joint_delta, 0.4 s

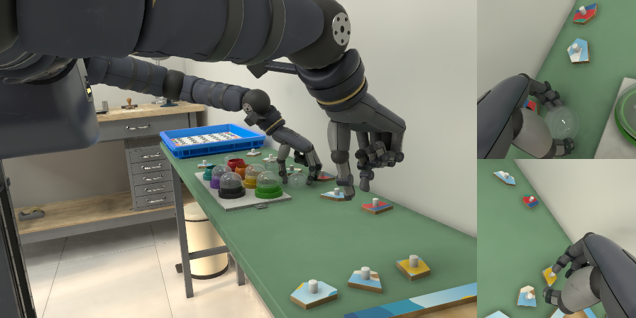R joints 108 90 -114 113 88 -47 -1, 470 -390 137, 0 0 -100, 91 42 0, 12, tips 15 28 124, 15 66 125, 7 44 74, -10 41 66, -21 39 60. L joints 71 31 -90 90 55 -47 31, 590 49 19, 0 0 -100, -79 61 0, 46, tips 15 -13 125, 24 -73 126, 7 -75 125, -10 -40 58, -21 -40 52. Torso joints 665. Base. Camera 179 -829 301, 27 94 -22, 95 -30 -8

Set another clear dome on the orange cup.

R500500500501499499501501t500500500i500500500m500500500r500500500l500500500 L539536505557530468506485t501488499i499507499m500506499r499499498l500499499 B500500500
